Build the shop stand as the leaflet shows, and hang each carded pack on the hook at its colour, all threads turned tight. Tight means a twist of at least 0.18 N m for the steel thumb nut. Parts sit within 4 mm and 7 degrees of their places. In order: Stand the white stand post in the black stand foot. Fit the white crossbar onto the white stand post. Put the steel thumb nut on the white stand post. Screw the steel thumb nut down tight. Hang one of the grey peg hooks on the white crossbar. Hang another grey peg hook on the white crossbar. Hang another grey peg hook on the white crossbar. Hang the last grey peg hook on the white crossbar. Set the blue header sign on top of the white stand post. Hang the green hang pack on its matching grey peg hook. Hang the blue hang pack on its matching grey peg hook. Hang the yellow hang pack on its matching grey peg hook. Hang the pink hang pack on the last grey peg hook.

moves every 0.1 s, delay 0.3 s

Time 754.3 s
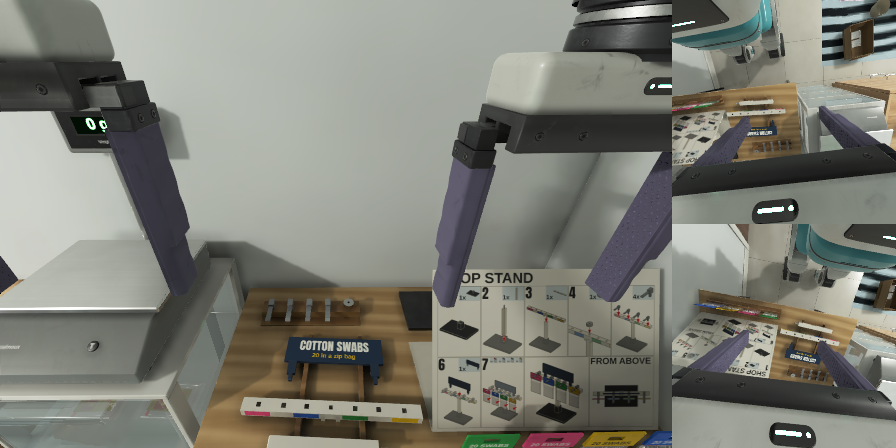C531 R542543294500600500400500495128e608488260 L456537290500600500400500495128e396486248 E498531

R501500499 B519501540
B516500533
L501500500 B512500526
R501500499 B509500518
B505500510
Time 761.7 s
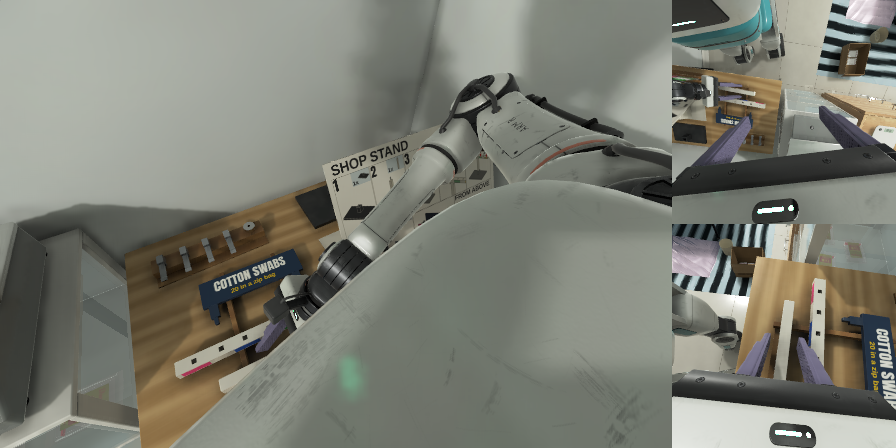C550 R471638284449582475455500589050e557551346 L426530245500600500430500428128e411479173 E454550

R500500500500500500460
R500500500500500500460
R500500500500500500460
hold
R500500500500500500463
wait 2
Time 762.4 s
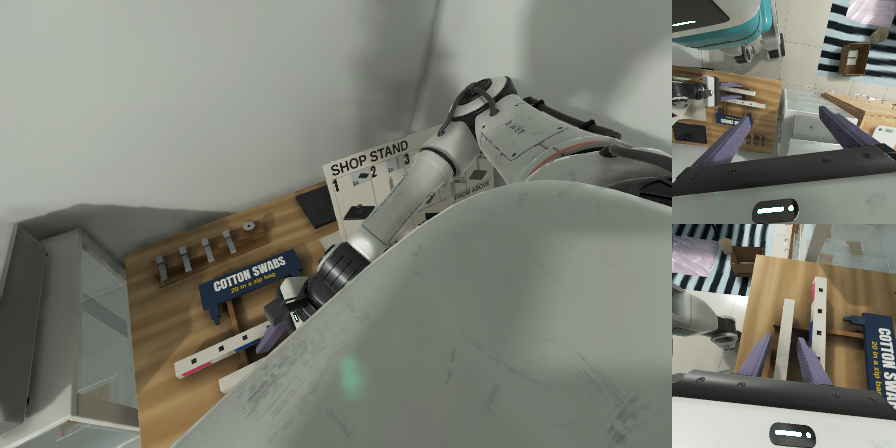C550 R471638284449582475455500589027e557551346 L426530245500600500430500428128e411479173 E454550

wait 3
R500494500
R499486501
R494477507501500498500e493480504
R489471514503501496500e486471506
R486472522506502492500
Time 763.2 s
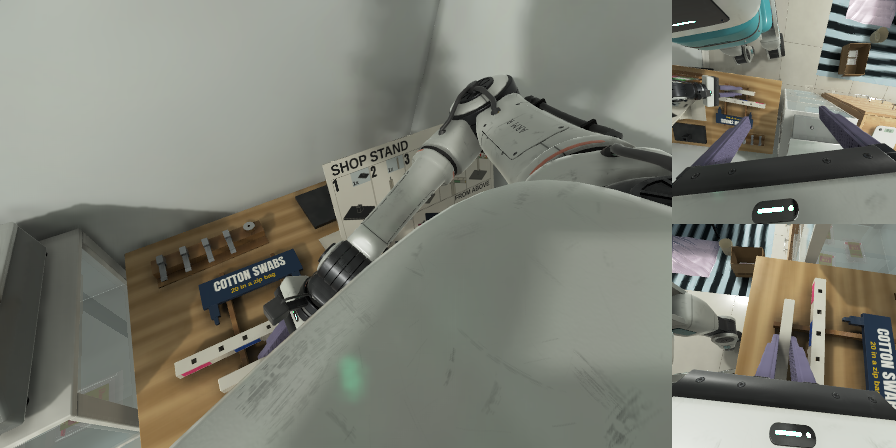C550 R471636284449582475455500589019e557550346 L426530245500600500430500428128e411479173 E454550

R485476530508502489500
R487479534509503487500
R489481534509503486500
R492484536509502486500e473472496
R494485538509502486500
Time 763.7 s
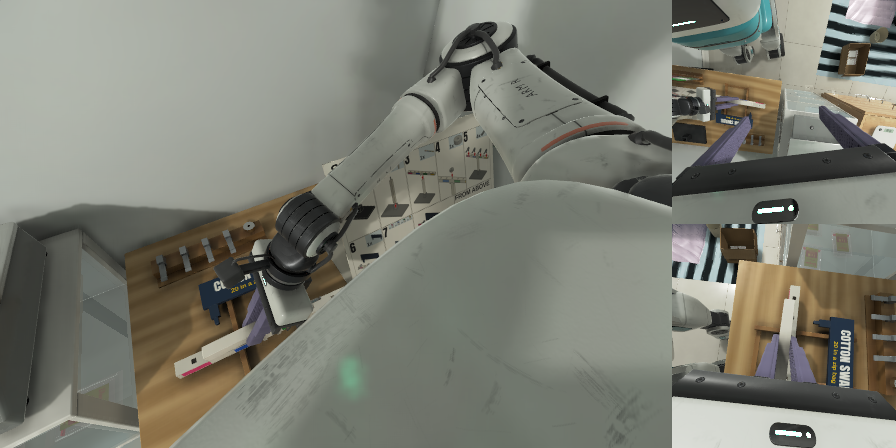C550 R464622297462591486458496591019e546533348 L426530245500600500430500428128e411479173 E454550

R497486540509502486500
R499487542508501486500
R502488543508501487500
R505489544508501487500
R508490544508501486500
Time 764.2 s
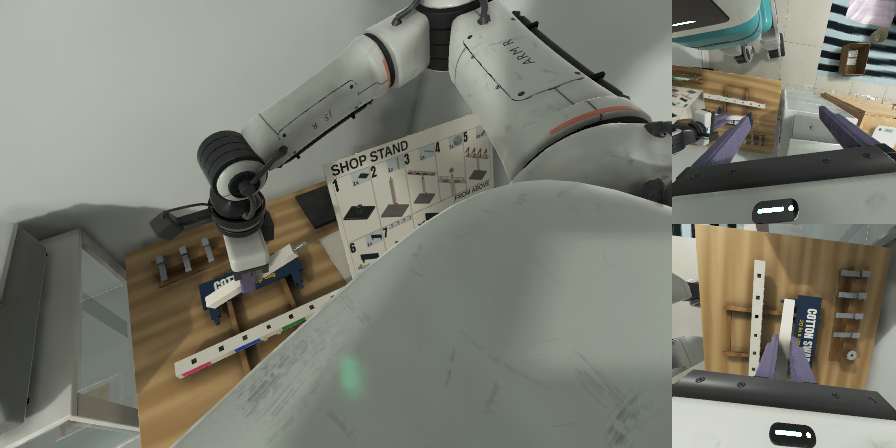C550 R461614318487599502459493591019e534521346 L426530245500600500430500428128e411479173 E454550

R510491545508500486500
R513492545508500486500e487494495
R516493545507500486500e487495495
R518494544507500486500e487496495
R520495543507500486500
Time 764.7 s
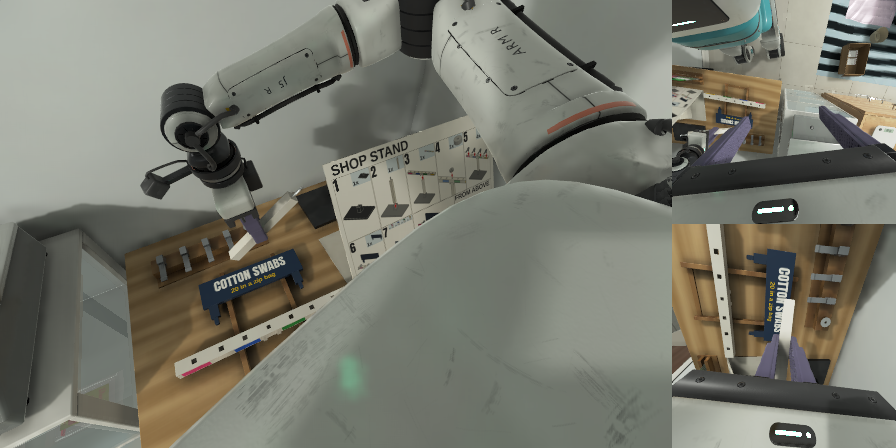C550 R466608342513598516458491590019e527517344 L426530245500600500430500428128e411479173 E454550

R522496542507499486500
R523497542506499486500
R524497540506500485500
R526497539506499485500
R526498537506499485500
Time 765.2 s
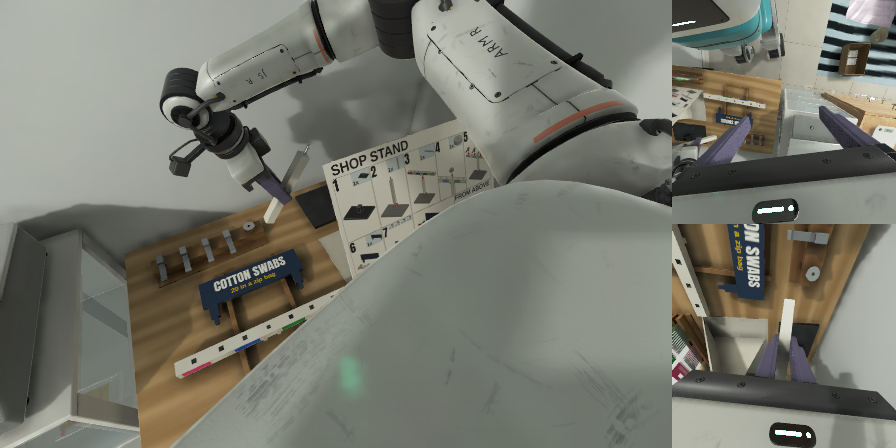C550 R477606366538589527455492589019e521518342 L426530245500600500430500428128e411479173 E454550

R527498536506499485500
R527499534506499484500e492518498
R528500532506499485500e494521500
R526501529505499487500e496519500
R523501525503499489500e498518500
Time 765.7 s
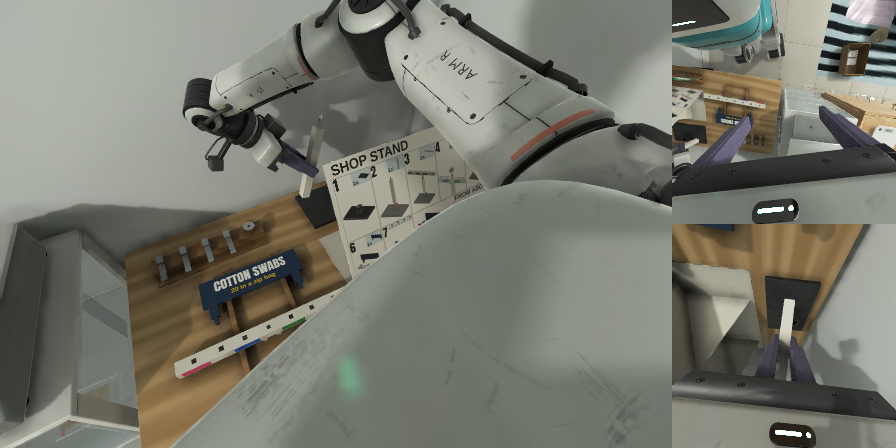C550 R491605386561571536452496588019e515525340 L426530245500600500430500428128e411479173 E454550

R517503517502499493500e501516502
R510504510502499496500e503509501
R505502505e499503500
hold
hold
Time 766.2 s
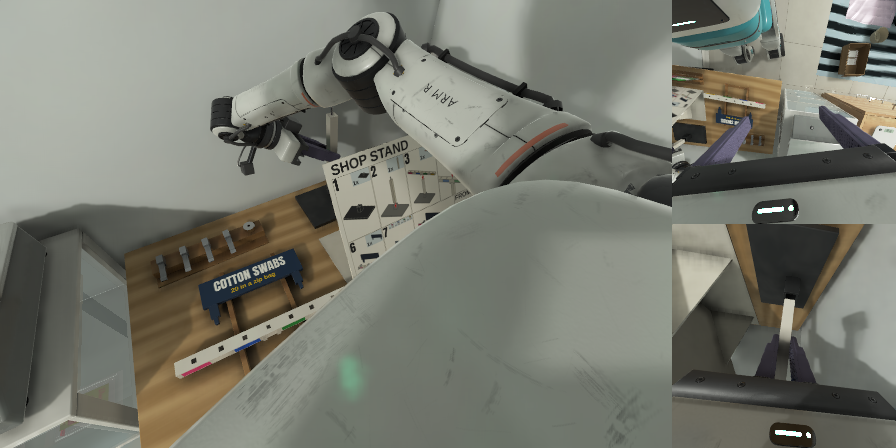C550 R502606397571557540451500587019e514534341 L426530245500600500430500428128e411479173 E454550

hold
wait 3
R500501500
R500503499
R500504499
R499505500
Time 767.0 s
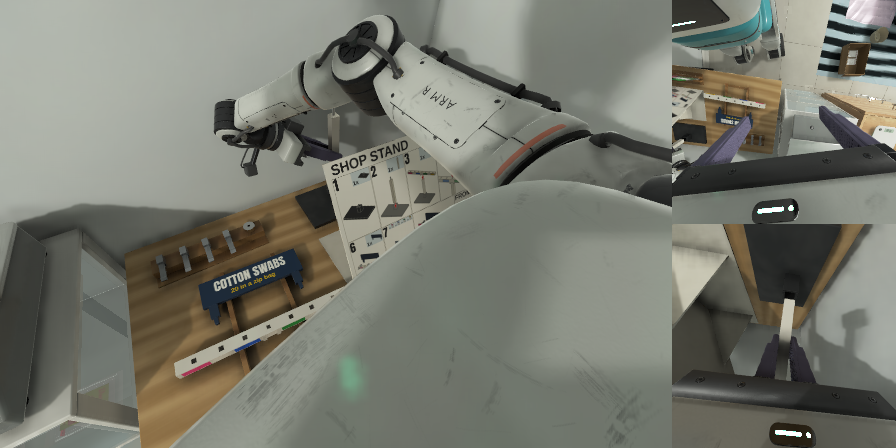C550 R502606398571557541451500587019e514533341 L426530245500600500430500428128e411479173 E454550

R499507500
R500509500
R500508500
R500506500
R500504500
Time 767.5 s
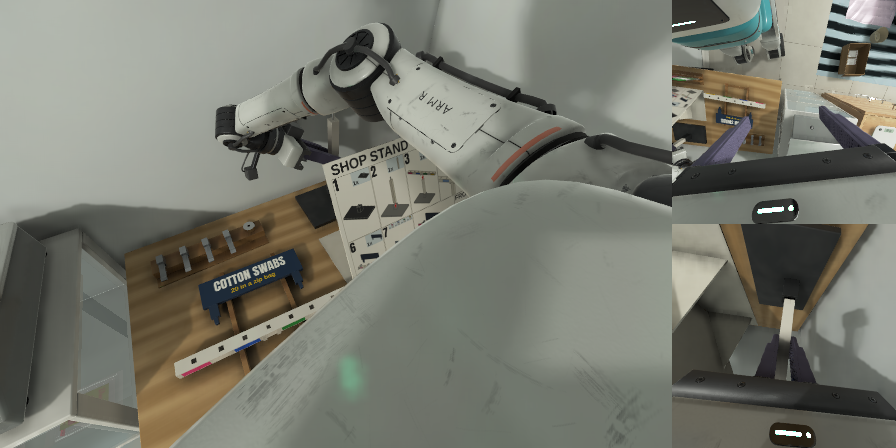C550 R502610398571557541451500587019e513536340 L426530245500600500430500428128e411479173 E454550

hold
hold
hold
R500505500
R500510500
R500514500e500516499
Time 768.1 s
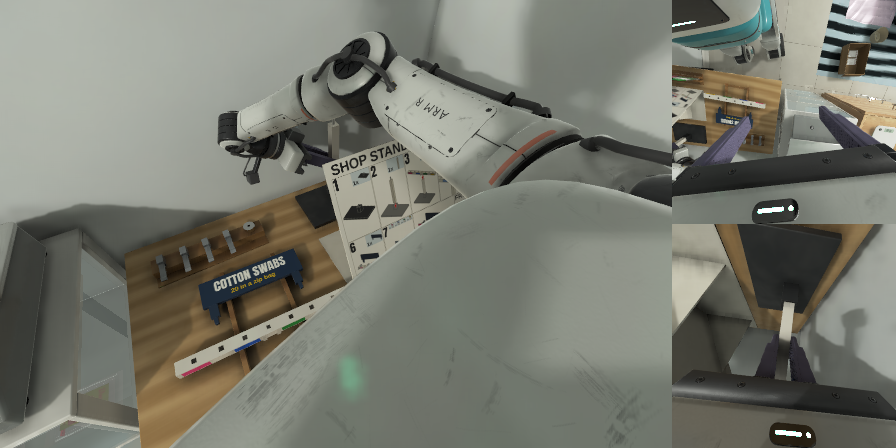C550 R502612398571557541451500587019e513537340 L426530245500600500430500428128e411479173 E454550

R500514500
R501514500
R500510500500500500500
R500506500
hold
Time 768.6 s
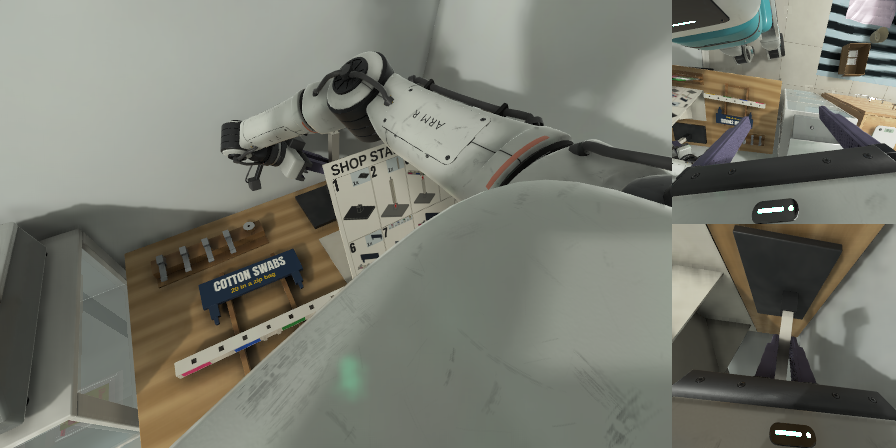C550 R502618398571557541451500587019e512544339 L426530245500600500430500428128e411479173 E454550

hold
hold
R500502500499500501521
hold
R500502499500500500500
hold
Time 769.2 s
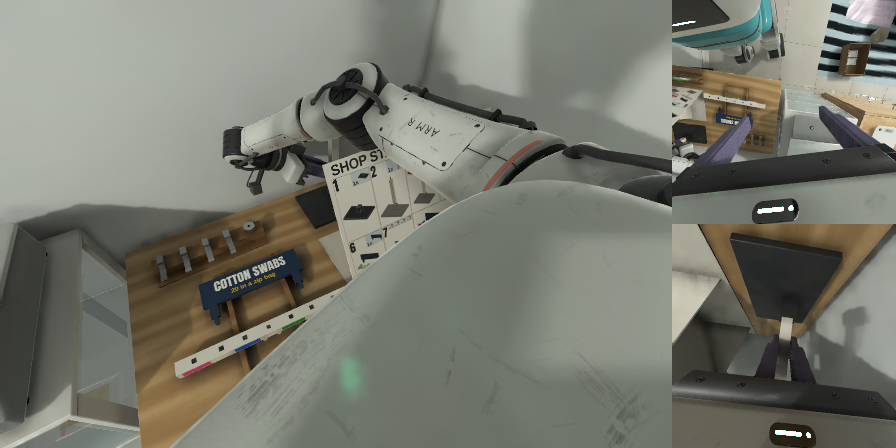C550 R502619398572557540451500587019e511545339 L426530245500600500430500428128e411479173 E454550

hold
hold
R497498499
R492494496
R486489491499500501500
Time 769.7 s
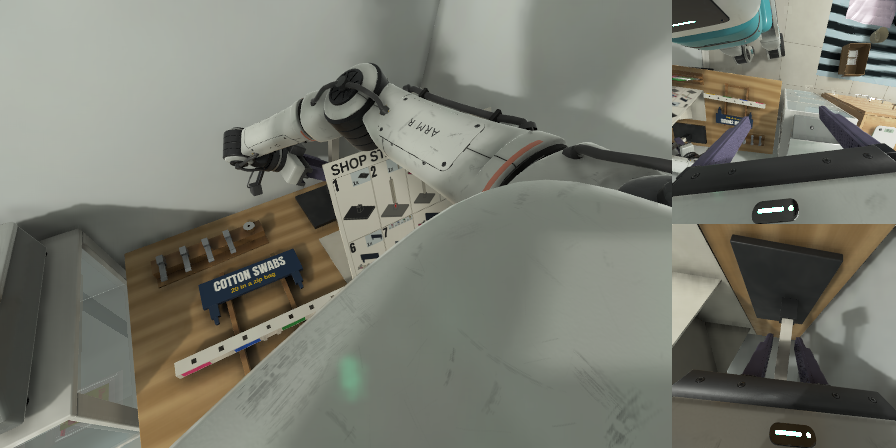C550 R502620397572557540451500587040e511545338 L426530245500600500430500428128e411479173 E454550

R481487485499501502500
R479490478497501506512
R478494471495501511500
R480497467493502514500
R481500465492503515500
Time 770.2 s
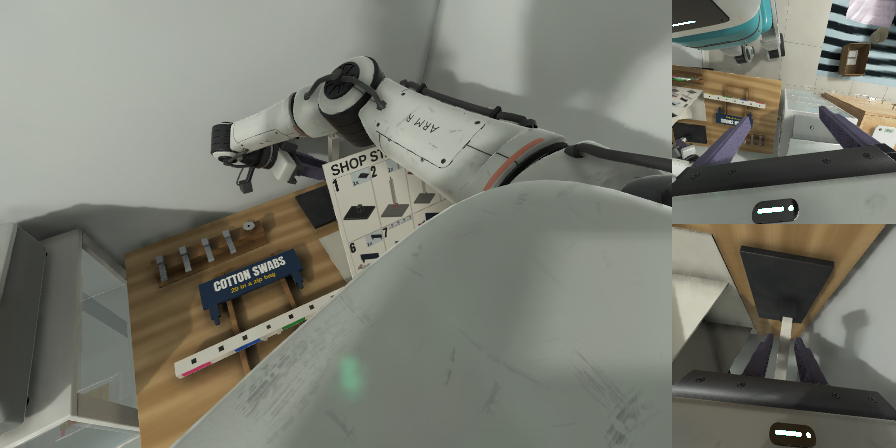C550 R495616392570560539451500587040e509541338 L426530245500600500430500428128e411479173 E454550

R482501464491502516500
R482501461492502516500
R484501458492502515500
R484502457492502515500
R486504456491501515500
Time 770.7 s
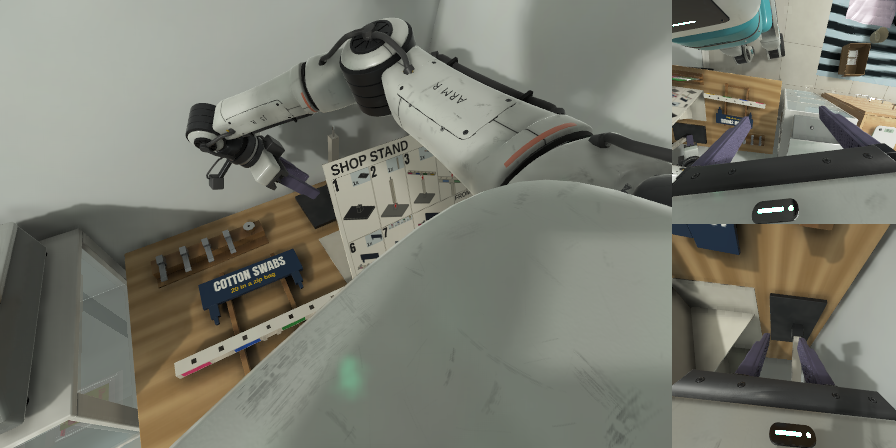C550 R485614374552581528454499589052e520532343 L426530245500600500430500428128e411479173 E454550

R487505455492501515500
R488505454492501515500
R490506454492501514500
R492507454492501514500e521503504
R493507454492500515500e522503503
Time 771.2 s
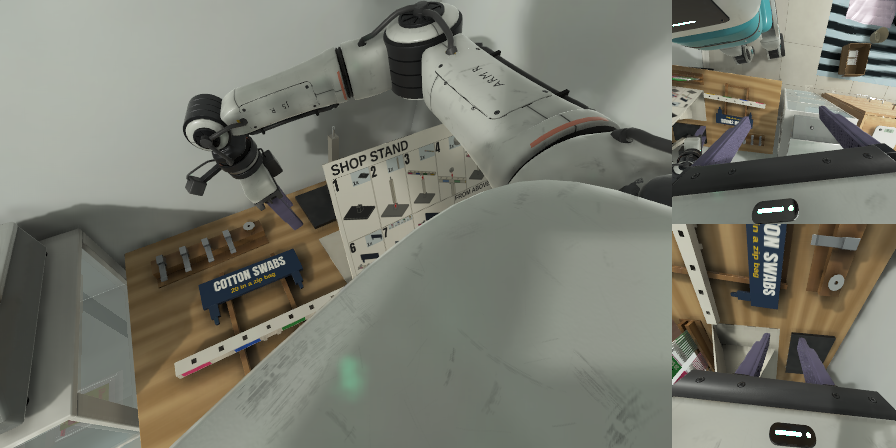C550 R477616350527595515456498590052e532531347 L426530245500600500430500428128e411479173 E454550

R494508455492500515500
R496509456492500515500
R497509458491499515500
R499510459491499515500
R500509463492499515500
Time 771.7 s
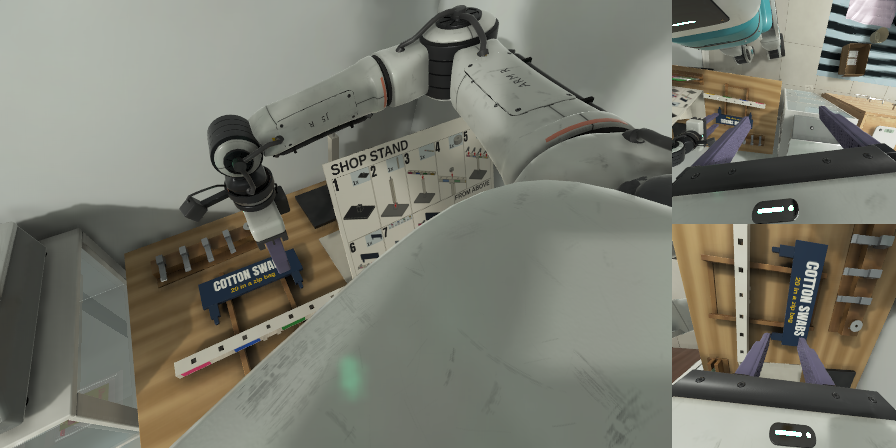C550 R473619325500600501457499590052e543534348 L426529245500600500430500428128e411479173 E454550

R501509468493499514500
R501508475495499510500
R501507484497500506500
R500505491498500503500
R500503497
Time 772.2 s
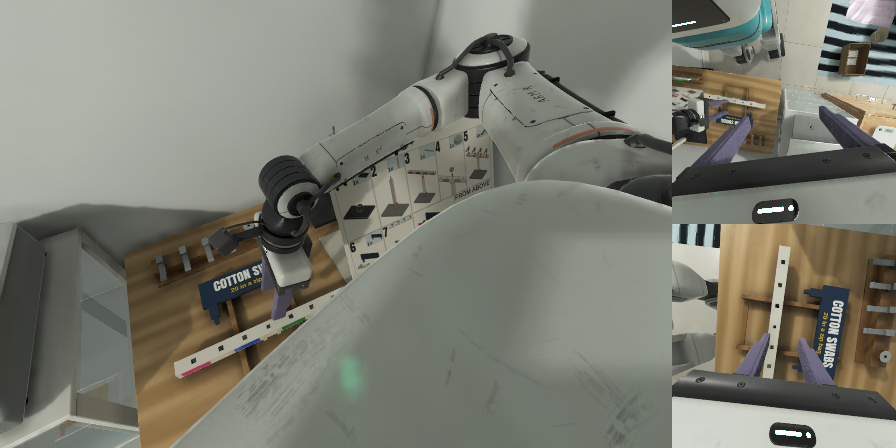C550 R473624305473596487456500590052e555541348 L426529245500600500430500428128e411479173 E454550

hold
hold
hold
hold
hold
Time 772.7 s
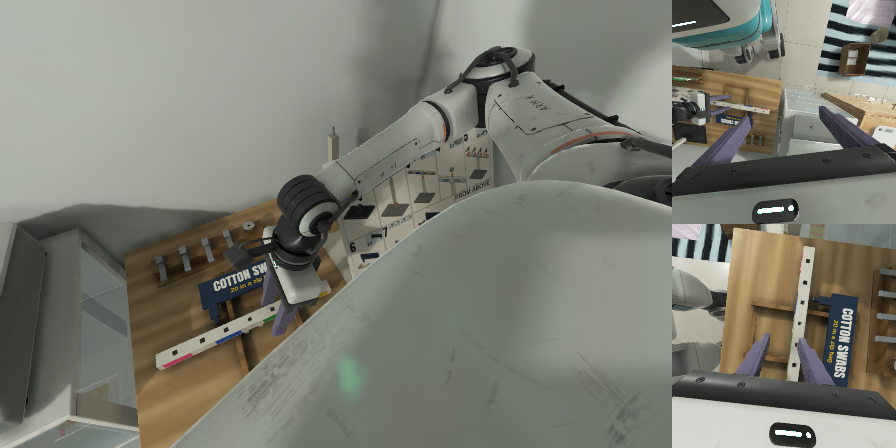C550 R473626302470594485455500589052e556543348 L426529245500600500430500428128e411479173 E454550

hold
R495500502
R489500504
R483500506e486496502
R479500507
R483500507
R489500505500499501500
R495500502
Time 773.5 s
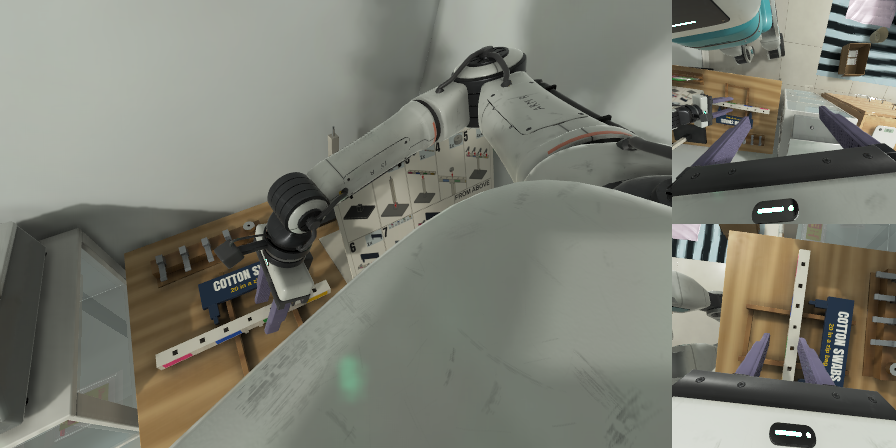C550 R467626303470594485455500589052e550542348 L426530245500600500430500428128e411479173 E454550

hold
R500500500
hold
hold
hold
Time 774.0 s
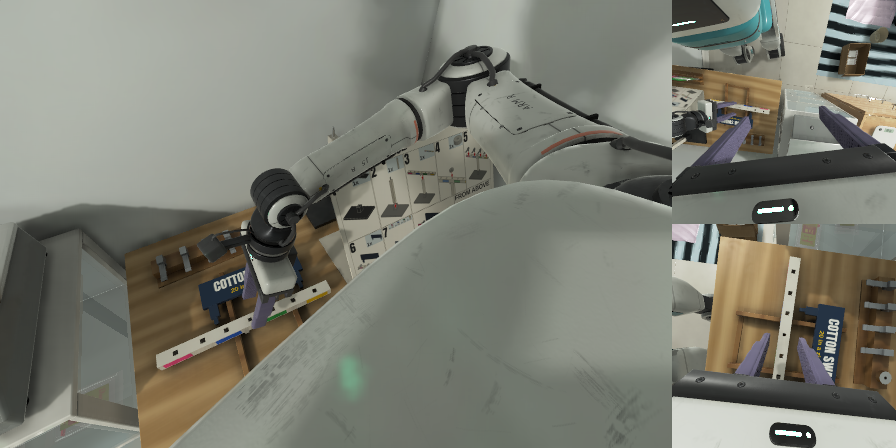C550 R463627305469594484455500589052e549542348 L426530245500600500430500428128e411479173 E454550

hold
R498505499
R497510499
R495516498
R494519497
R494519497
R494518497
R495514497
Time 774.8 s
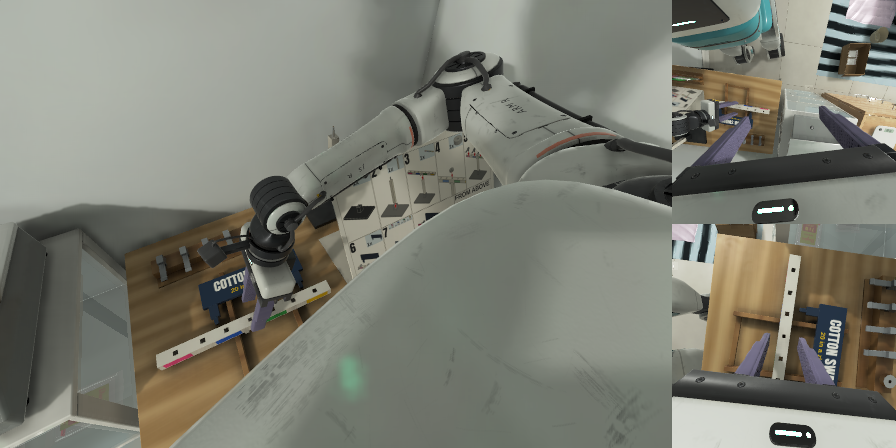C550 R462632304469594484454500589052e545546347 L426530245500600500430500428128e411479173 E454550

R497510498
hold
R500502500
hold
R500500500500501499460
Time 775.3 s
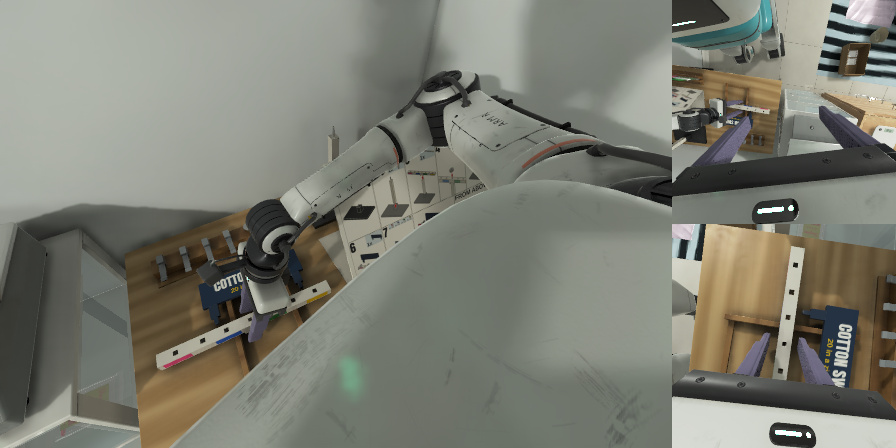C550 R459639303469594484454500589052e542550347 L426530245500600500430500428128e411479173 E454550

R500500500500500499460
R500499500500500500460
R500500500500500500460
R500500500500500500475
hold
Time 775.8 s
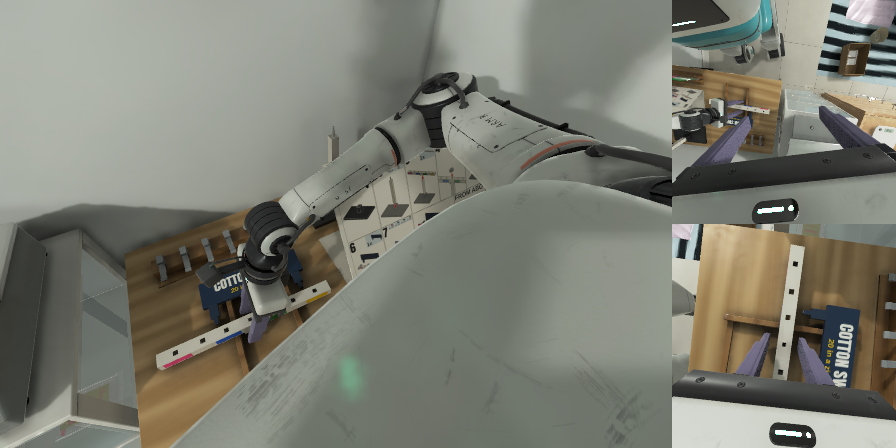C550 R459640303470594485455500589036e542550347 L426530245500600500430500428128e411479173 E454550

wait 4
R500493500
R499485501
R494474507e501484503
R490465514e500480503
R489458520501498501500e504478503
